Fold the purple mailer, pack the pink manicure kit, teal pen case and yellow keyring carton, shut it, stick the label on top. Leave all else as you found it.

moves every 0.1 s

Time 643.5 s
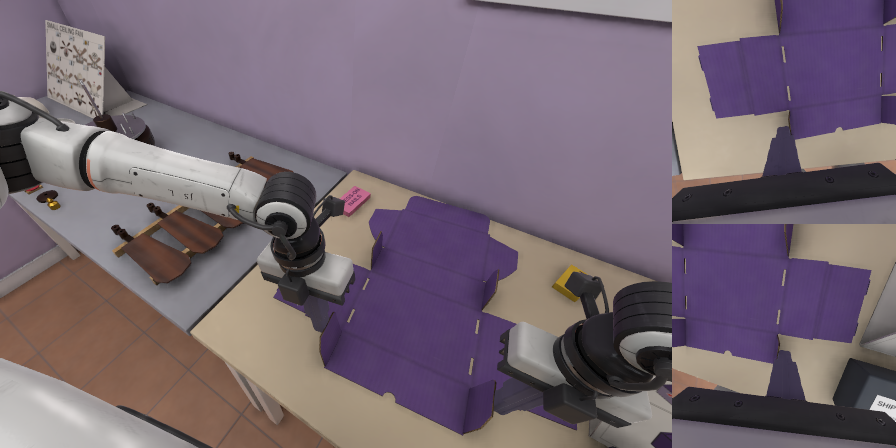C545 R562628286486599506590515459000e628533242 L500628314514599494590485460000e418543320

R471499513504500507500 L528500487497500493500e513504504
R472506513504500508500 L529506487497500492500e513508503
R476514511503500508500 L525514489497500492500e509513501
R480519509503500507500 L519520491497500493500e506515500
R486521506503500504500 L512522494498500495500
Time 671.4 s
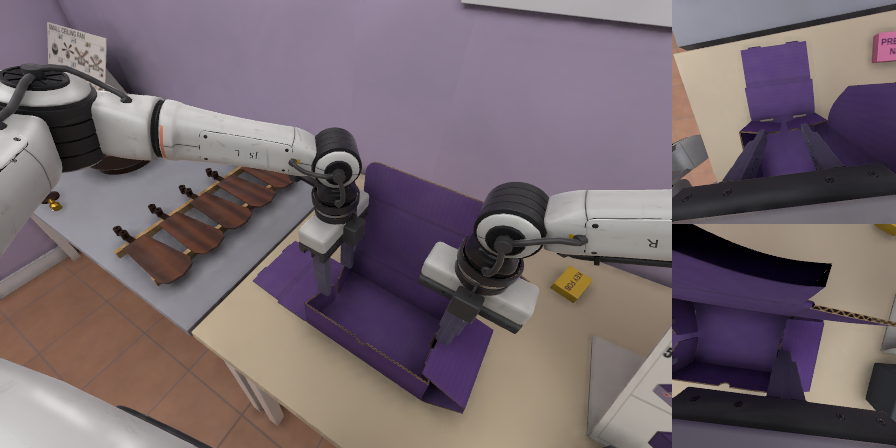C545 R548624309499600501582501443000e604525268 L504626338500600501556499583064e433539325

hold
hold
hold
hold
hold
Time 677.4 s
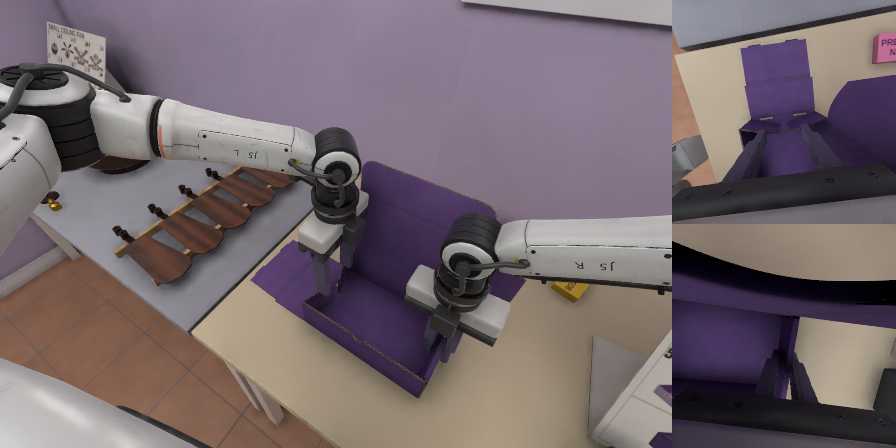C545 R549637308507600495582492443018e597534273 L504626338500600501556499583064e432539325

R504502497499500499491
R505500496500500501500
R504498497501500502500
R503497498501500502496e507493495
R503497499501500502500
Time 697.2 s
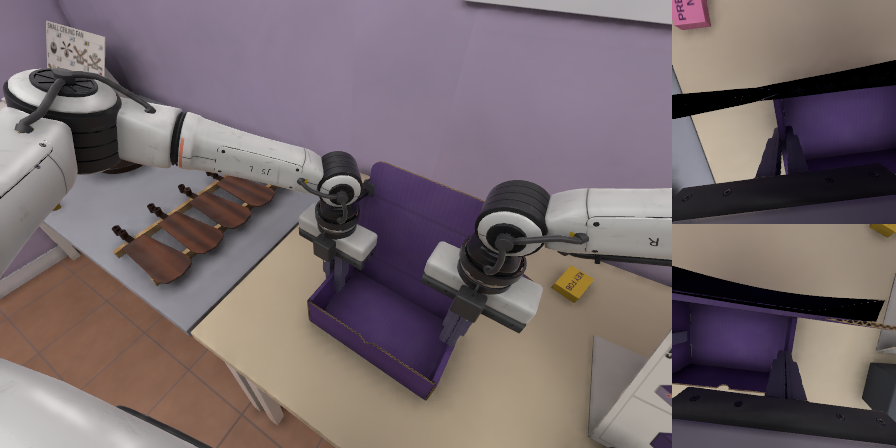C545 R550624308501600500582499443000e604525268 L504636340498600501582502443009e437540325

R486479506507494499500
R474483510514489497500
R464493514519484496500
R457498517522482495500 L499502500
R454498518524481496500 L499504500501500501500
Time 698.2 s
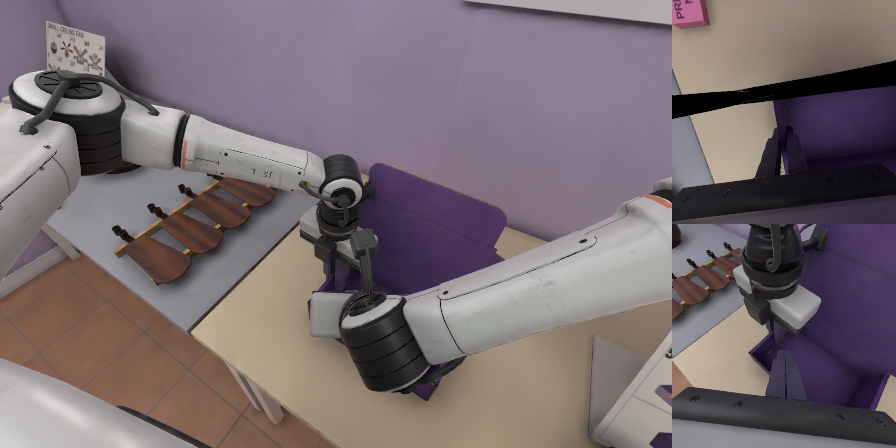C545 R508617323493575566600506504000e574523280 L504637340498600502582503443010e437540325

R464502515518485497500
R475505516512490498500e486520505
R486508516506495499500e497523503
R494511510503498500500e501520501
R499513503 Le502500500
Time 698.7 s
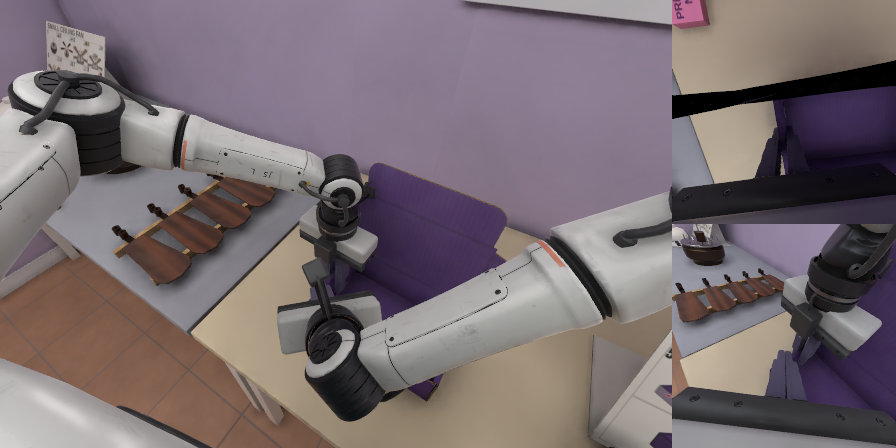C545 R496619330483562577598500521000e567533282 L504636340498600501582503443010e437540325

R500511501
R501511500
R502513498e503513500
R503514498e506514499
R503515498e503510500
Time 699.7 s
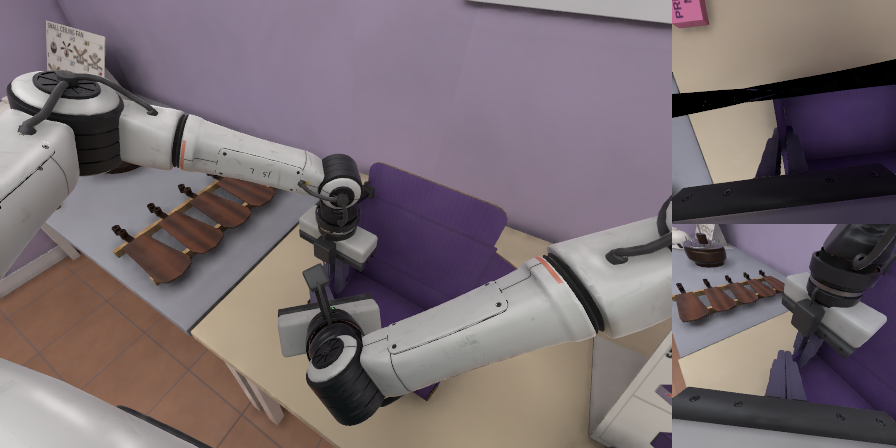C545 R496621330483560578598500521000e569538282 L504637340498600501582502443010e437541325

R501492500
L499502500501500502500
L501500500
hold
hold
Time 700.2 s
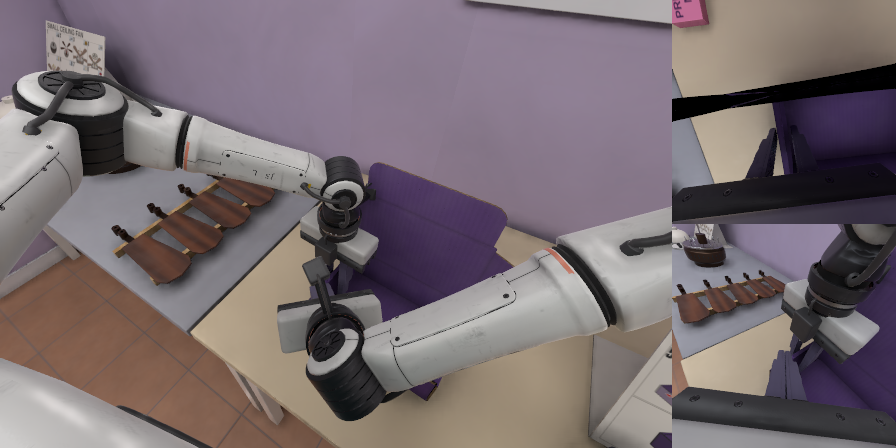C545 R496619330483561577598500521000e570536282 L504637340496600502582504443026e438541325

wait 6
R500501499
hold
hold
hold
R502493493 L500493500
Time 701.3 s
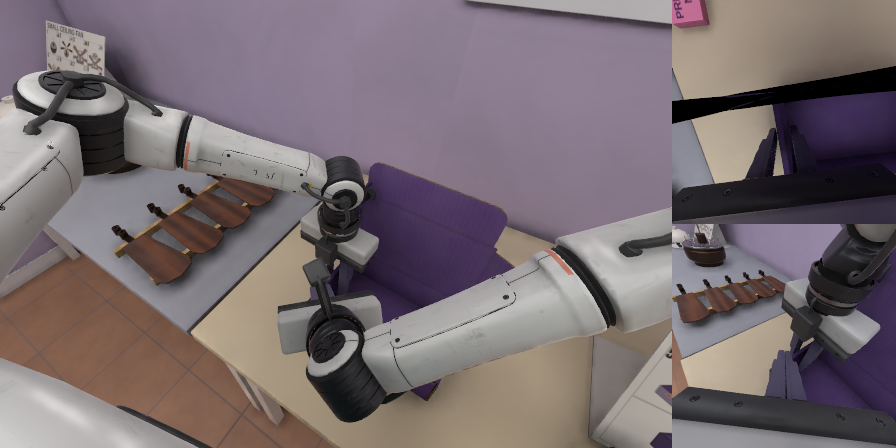C545 R496619330483561577598500521000e570536282 L504637340496600502582504443026e438540325

R504487486 L500484500500500500525
R509484480 L500477500
R513483477499500500524 L499474499500500500540
R518483483496501499500 L499470499500500500540
R522483491493502498533 L499467499501500500534
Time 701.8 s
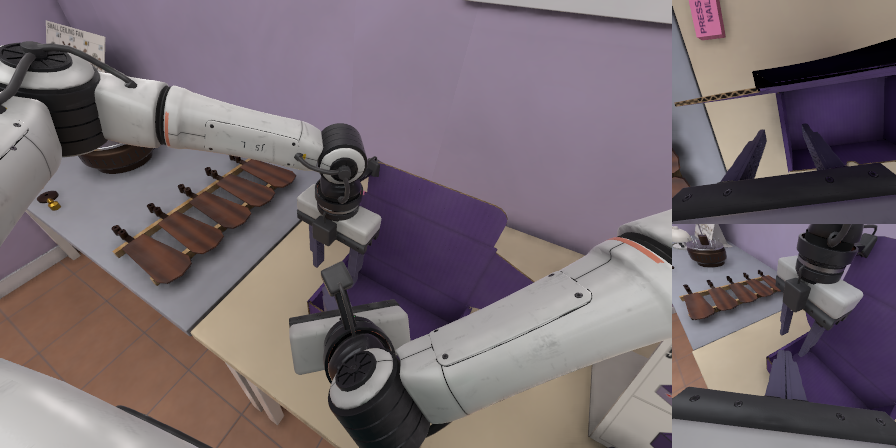C545 R502610320484563576598500521000e576529280 L503625340497600503582504443066e435534325

R529478494491503498500 L498463497501500499500e491479497
R536472493489504497537 L496460497502500499500e489478496
R542465490488504496500 L493459495503500499500e485478494
R546461488488505495512 L491459493503500499500
R548458486488506494500 L489459492503500499500
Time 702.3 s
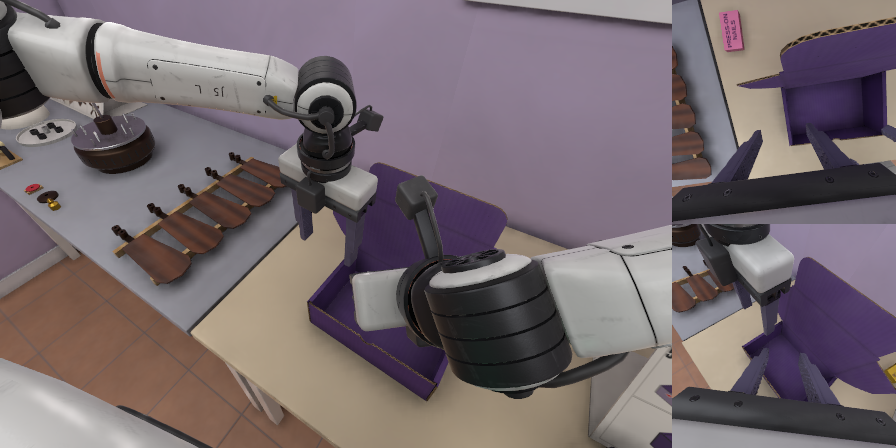C545 R522594316493577563599498514055e594508268 L501603338499600507582505443081e428523322

R548458484489506493512 L488460492504500498500
R549460481488505492500 L487461491504500498500
R550463478488504493509 L486461491504500498500
R553469476487501495500 L486462491504500499500
R556476474486498497504 L486464490504500499500e483484487
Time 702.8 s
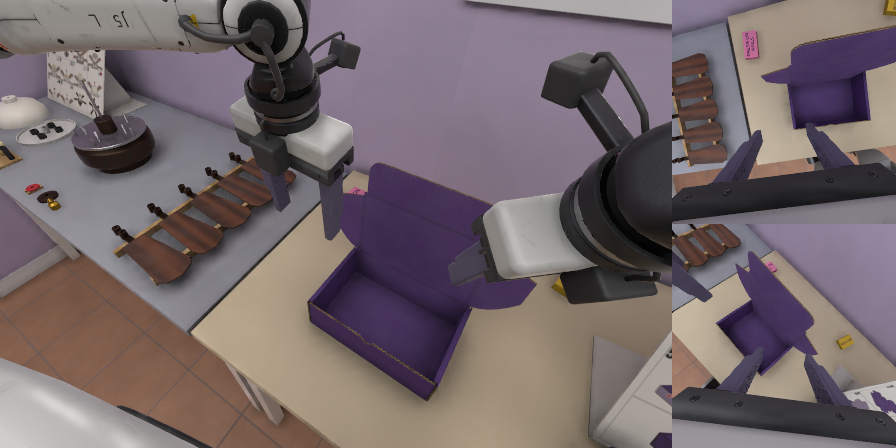C545 R552572304506590543599488510080e612496245 L493580332503599517582507444081e417515316

R557481475487498498500 L488468491504501499500
R556485476489499499500 L489472493504501499500
R550487480491500499500 L490476494503500498500
R544489484492500498500e513508472 L491480495503500499500
R534491488494501497500 L493484495503500499500
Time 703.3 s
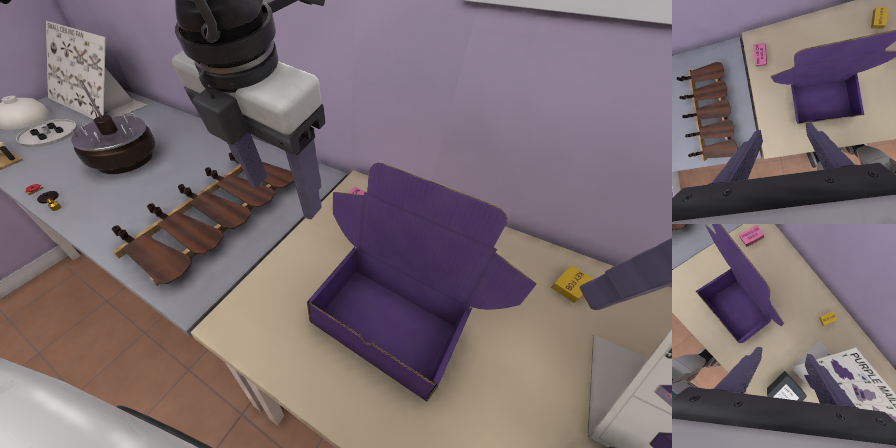C545 R578565293507596527598489514080e627504223 L487566328507597524582508443081e409510310

R525493492496502498500 L494487497
R514497496 L497493499501500500500
R505499499499500499500 L500498500
L500500500500500500500
hold
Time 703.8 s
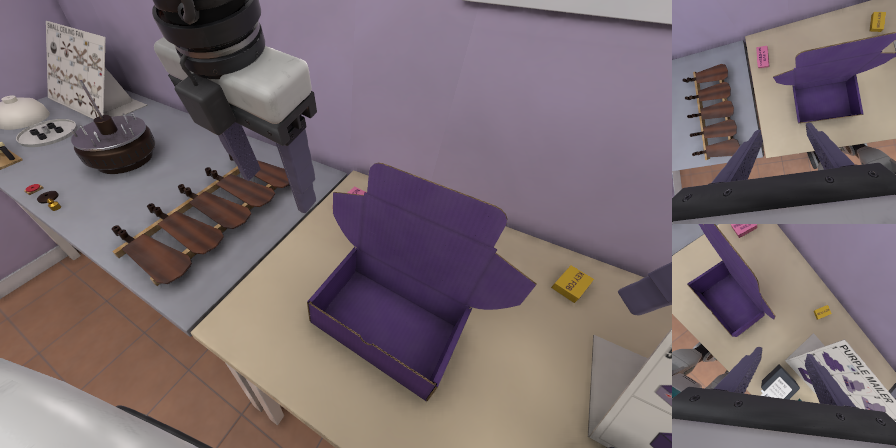C545 R583563291509597524598488513080e628505220 L486563328507596525582509444081e407510308

B500500499
B499500490
B499500474
R501500499 L501500499 B498500456
B497500444
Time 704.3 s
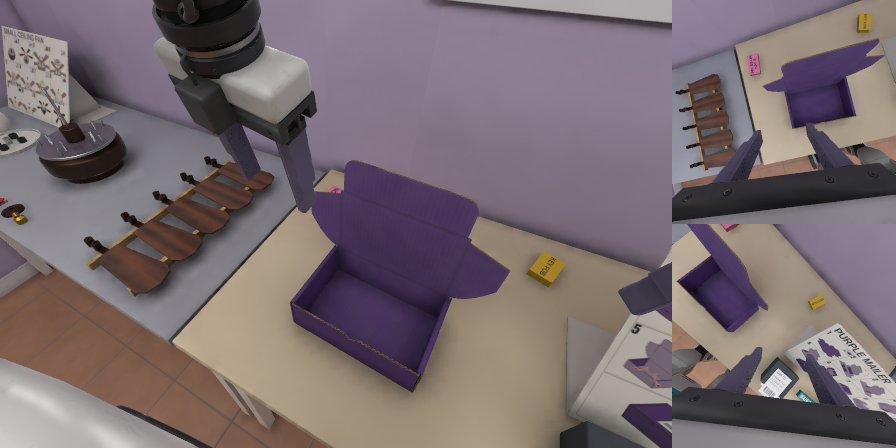C545 R583563291509597524598488513080e628505220 L486563328507596525582508444081e407510308

R501500499500501500500 B497500439
R500500499 B497500441
B498500449
B498500463
B499500482
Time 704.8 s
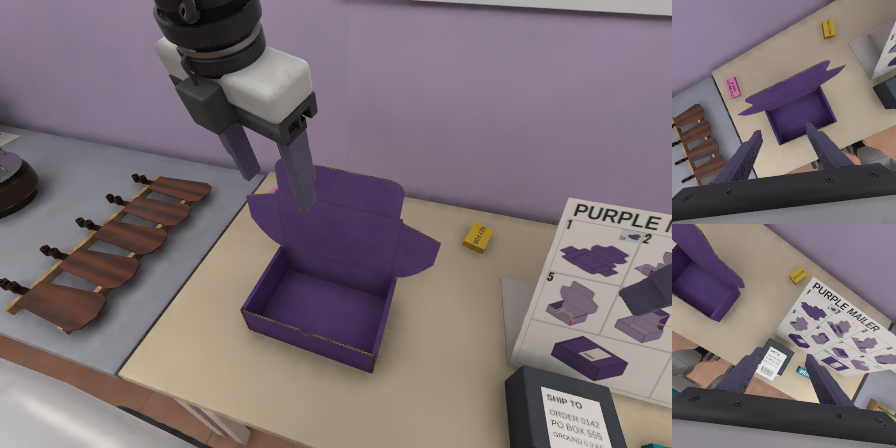C545 R583563291509597524598488512080e628505221 L486563328507597525582509444081e406509308

R499500501
R498500501500499500500
R499500501
L500500500
hold
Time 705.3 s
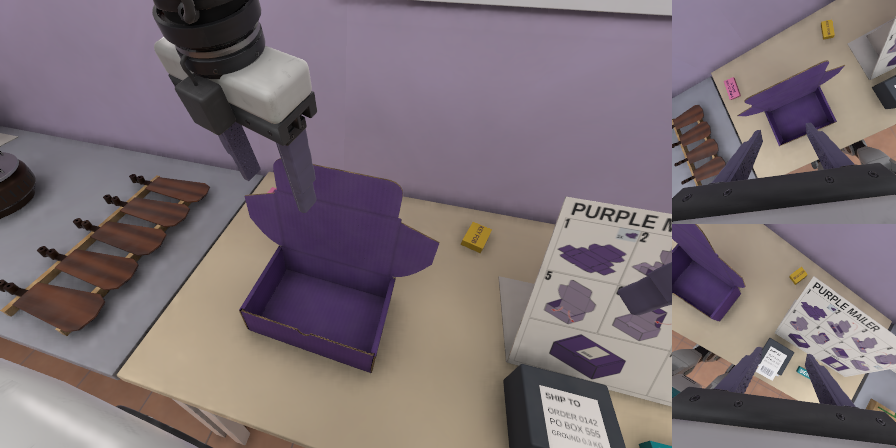C545 R583563291509597525598488513080e628505220 L486563328507596525582509444081e407510309

hold
L499498511500499499515
L499496524501499498500
L497495536501498497500
L496495544502497495500
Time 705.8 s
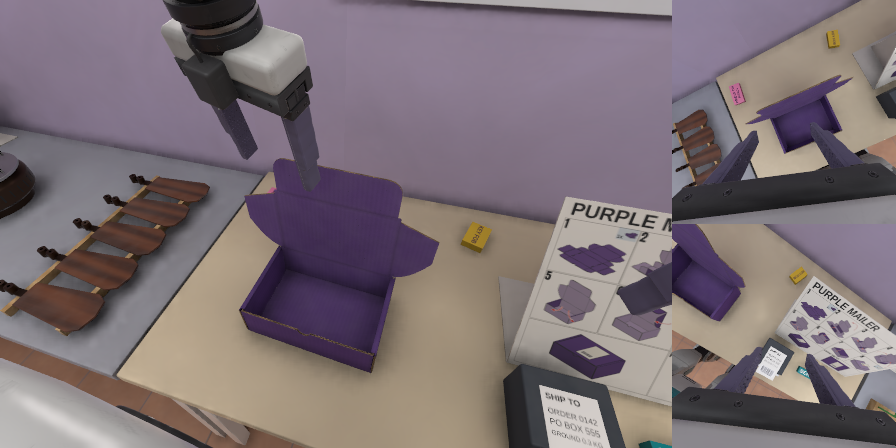C545 R583563291509597525598488513080e628505220 L485562339510596526584506446096e406511309

L493496552503496493500
L491499558504495492500e491510498
L489509560505495492500e492512499
L488520557506495493500e493515500
L487531552506496495500
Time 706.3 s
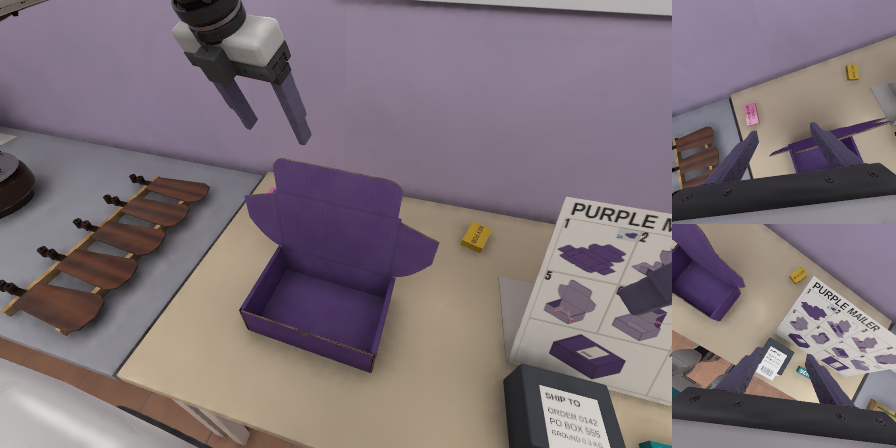C545 R583563291509597525598488513080e628505220 L479567370520592534588498453096e403518309

L488539547505497496500
L488545541505497497500
L487548538505497498500
L486550535505497499500
L486551534505498499500
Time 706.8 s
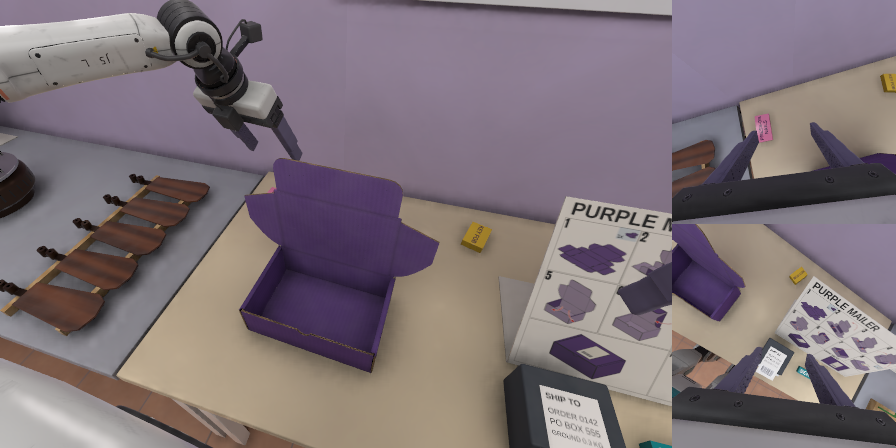C545 R583563291509597525598488513080e628505220 L472592391521588542591498458096e402529311

L485551532505498499500
L484551531505498499500e507517506
L484550530505498499500
L486549527506498498500
L488545521505498498500
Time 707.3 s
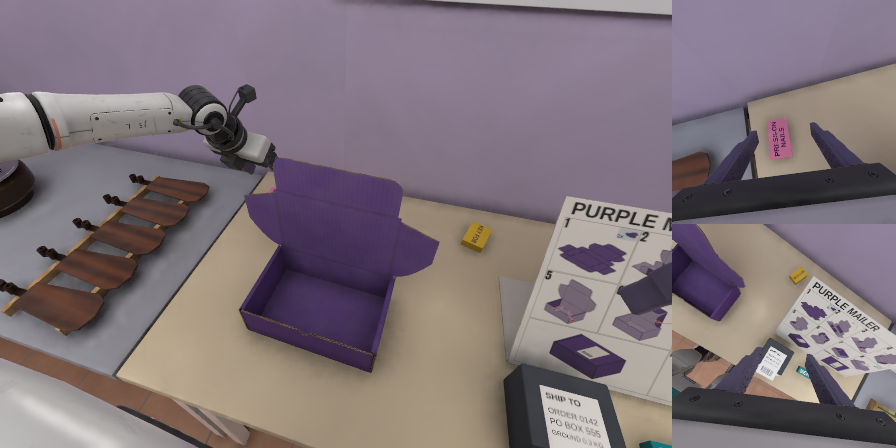C545 R583563291509597525598488513080e628505220 L463619407521584550592500461096e406539314

L491538515504498498500
L495529509
L498522504502499500500
L500512502
hold
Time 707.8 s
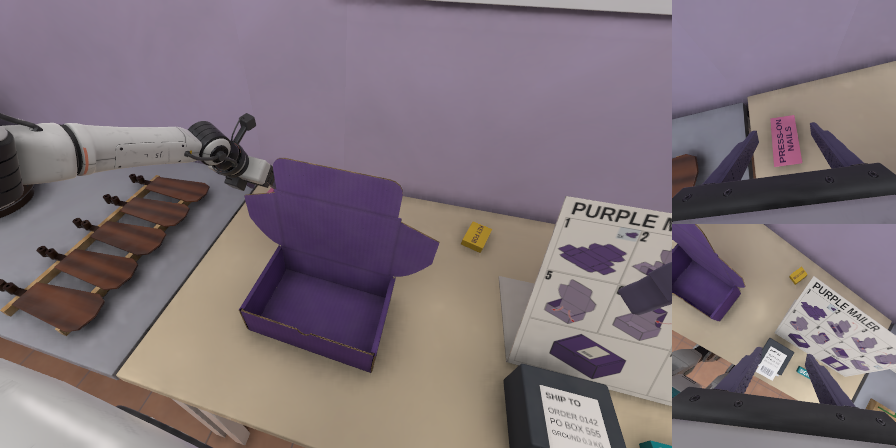C545 R583563291509597525598488513080e628505220 L461631410521582553593500463096e410546316

hold
hold
L500508501
L500516501
L500518501
L499515501
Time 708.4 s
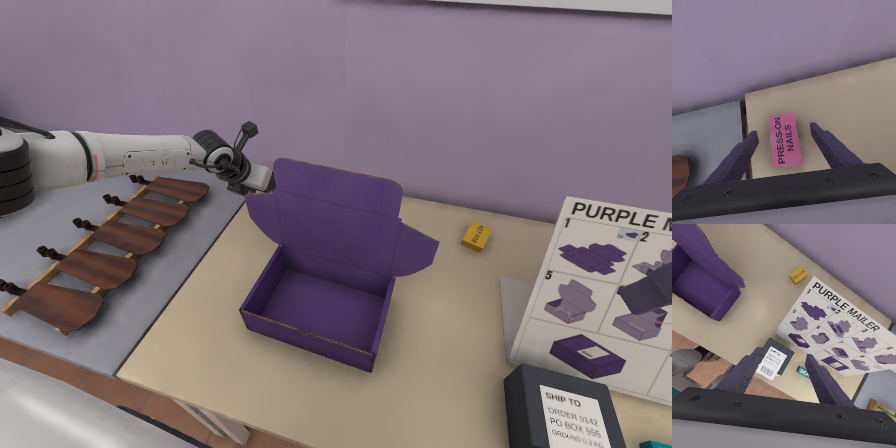C545 R583563291509597525598488513080e628505220 L461636411521582553593500463096e412549316

L500513500
L500511501
L500507501
hold
hold
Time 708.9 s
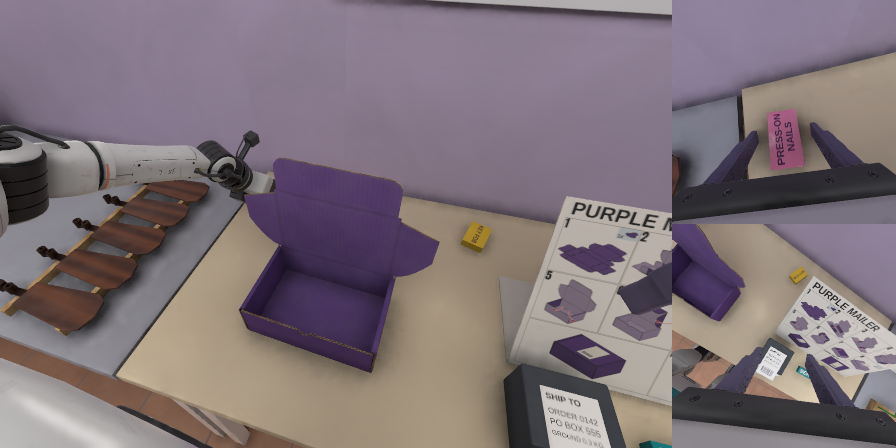C545 R583563291509597525598488513080e628505220 L461641411521582553593500463096e414551317

hold
L500500500500499500460
L500500500500499500460
L500500500500500500460
hold
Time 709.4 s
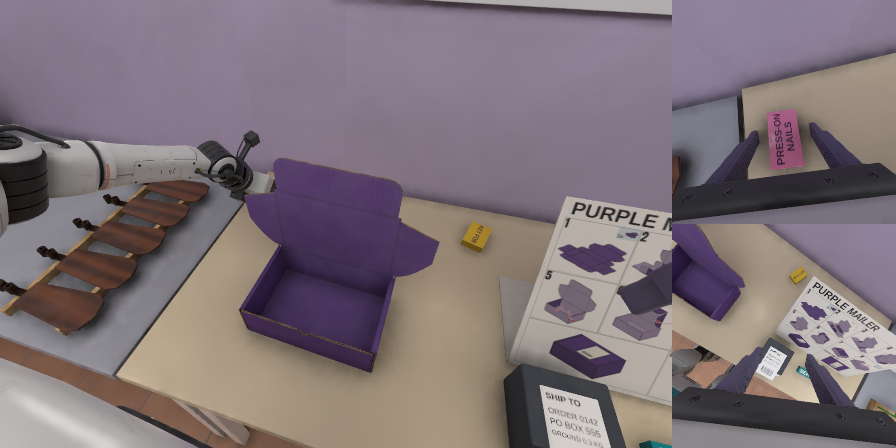C545 R583563291509597525598488513080e628505220 L461641411521582553593500463081e414551317

L500500500500500500460
L500500500500500500460
L500500500500500500460
L500500500500500500460
L500500500500500500460
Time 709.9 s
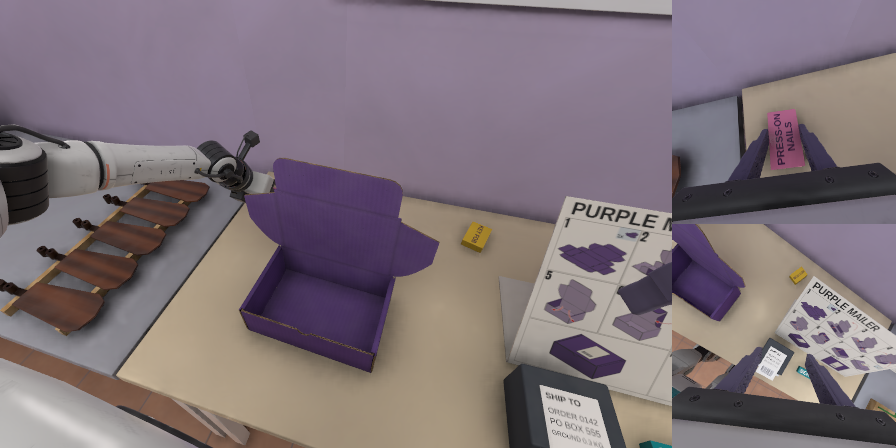C545 R583563291509597525598488513080e628505220 L461641411521582553593500463054e414551317

hold
L500494499
L499483499
L496470495499500501500
L492462488497500503500e483474494
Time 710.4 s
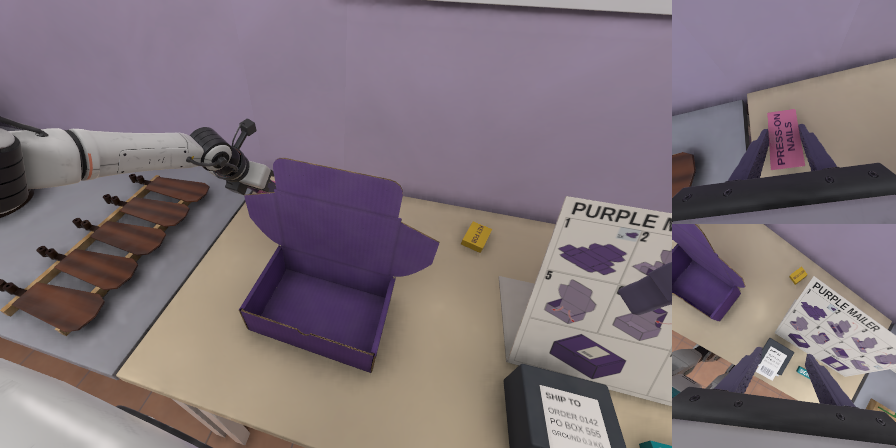C545 R583563291509597524598488513080e628505220 L460632409520583553593501463054e410548316

L486460478495500506500e479473491
L479462465493500508500e473475485
L475467453491500509500
L474472447490500508500
L477480442489500507500
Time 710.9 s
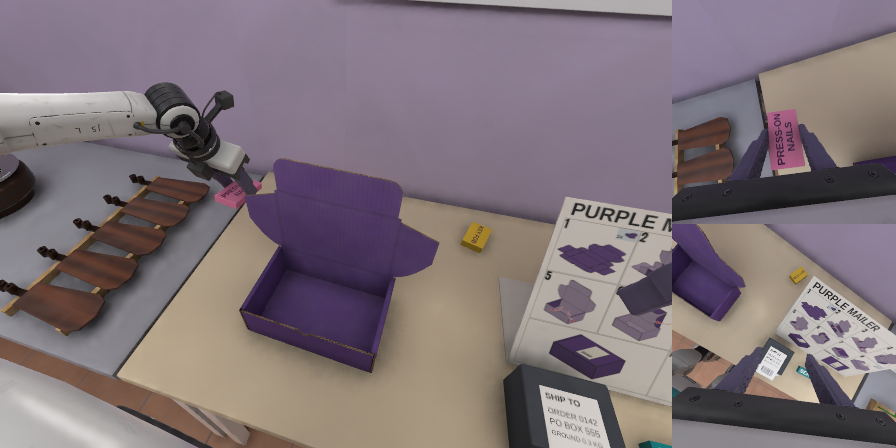C545 R583563291509597524598488513080e628505220 L448614387508591541592509463054e396536306

L482484439490500507500
L489488436490500506500
L498491435491500504500
L511494439493501503500
L526496444495501501500
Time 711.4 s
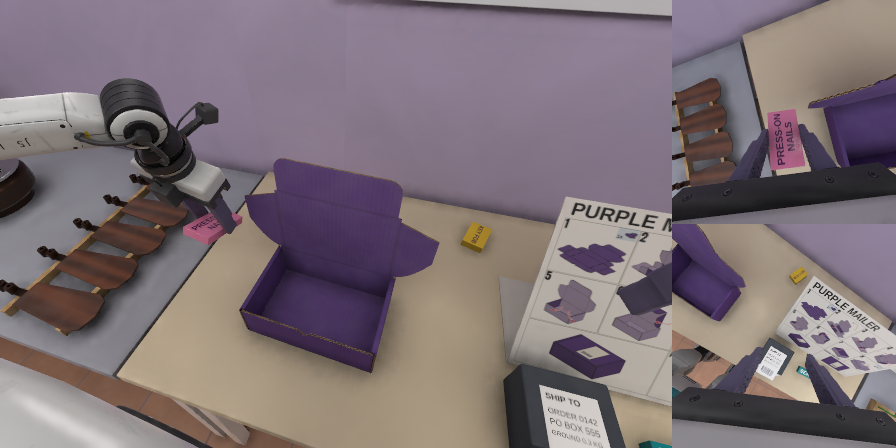C545 R583563291509597524598488513080e628505220 L448608354501596529591511461054e385535295

L540497452498500499500e510494511
L549498459502500498500e519492521
L554498466505500496500e524493526
L558500472507499494500e533495532
L560502476509498492500e541498535
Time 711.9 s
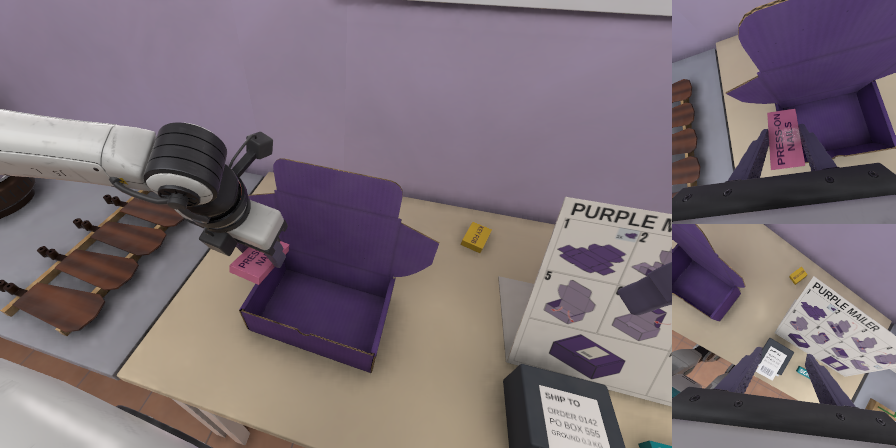C545 R583563291509597525598488513080e628505220 L473607337505593536592509463054e396532306

L559505478511498490500e547502534
L552510481511498490500
L544514485510498491500
L532517489507499492500
L518518493504499495500
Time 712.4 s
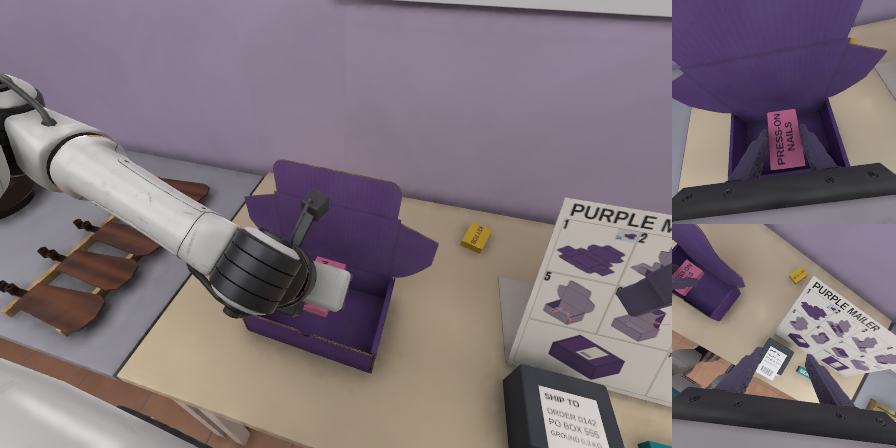C545 R583564291509597524598488513080e628505220 L498613328517583553594502467054e420538321

L507514497
L502507499501500499500
hold
hold
hold
hold
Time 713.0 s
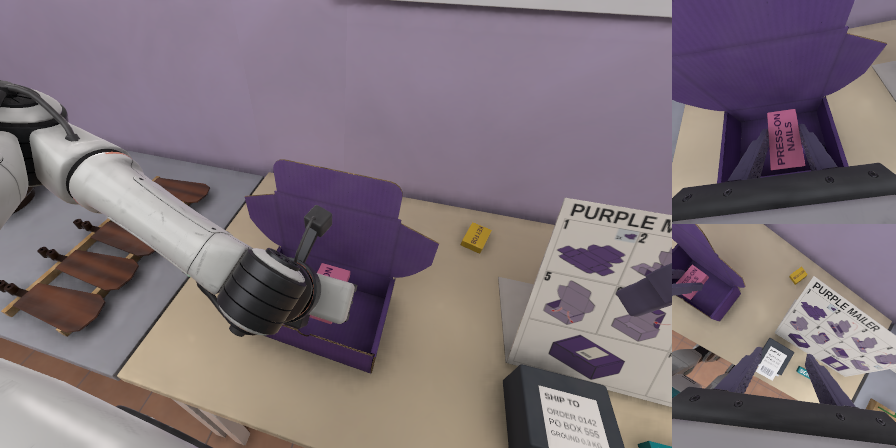C545 R583564291509597525598488513080e628505220 L501617327519582554595500468054e423542322

L500511501
L501524503
L503531507
L504533510
L503529509
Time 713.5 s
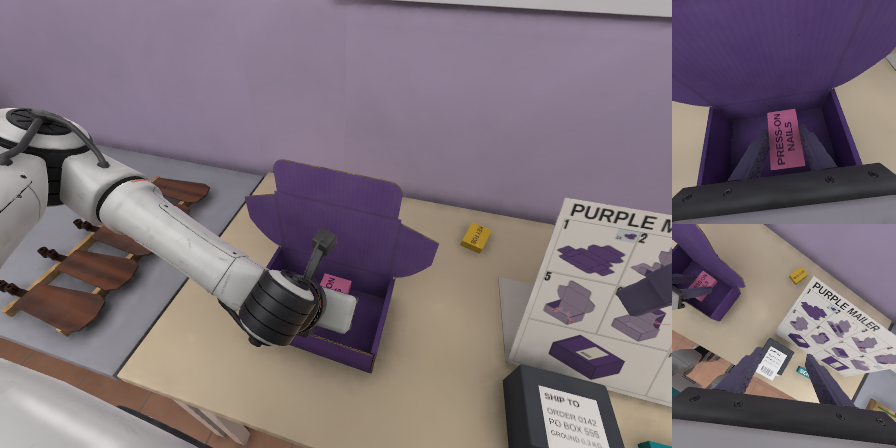C545 R583564291509597525598488513080e628505220 L502631330518582555595500468054e425548322

L502524506
L501518503
L501514501
L500512501
L500510501500500500515
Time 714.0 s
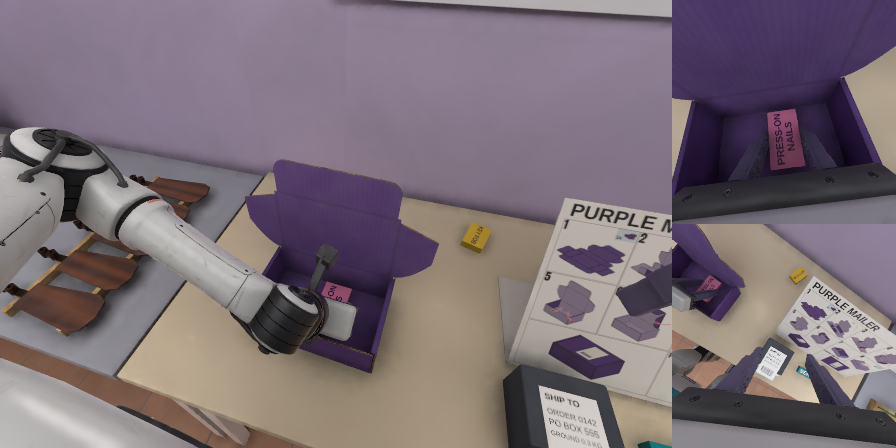C545 R583564291509597525598488513080e628505220 L502640332518582555595500468054e426554321

L500506500
hold
hold
hold
hold
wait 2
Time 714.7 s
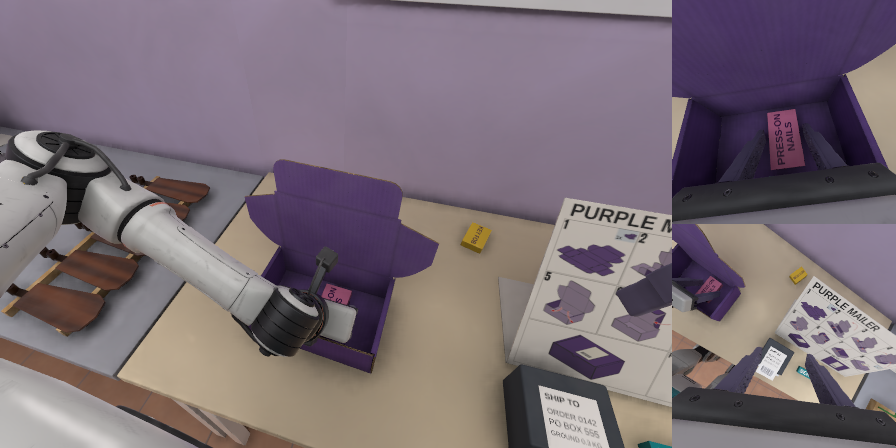C545 R583564291509597525598488513080e628505220 L502641331519582554595500468069e427555321

R503503498499505502490 L500489500
R507507496498511504500 L500477500
R512511494496516506500 L500466500
R516515492495520507500 L499458500499500500511e493472502
R522520489495524508500 L498449500498500501500
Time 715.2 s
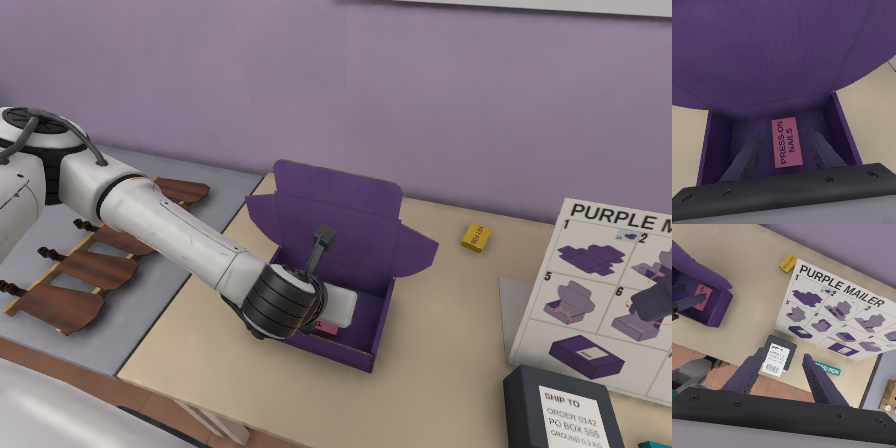C545 R588568289505598518600496491070e630508217 L502626331519582554595499468069e424546322

R526524487495526509500 L496444500497500502500
R529528486494528509500 L493442499495500502500
R531530486494528509500e507518479 L488442499493500503500
R532531485494528510500 L484443499491500503500
R533531485494528510500 L483443498491500503500
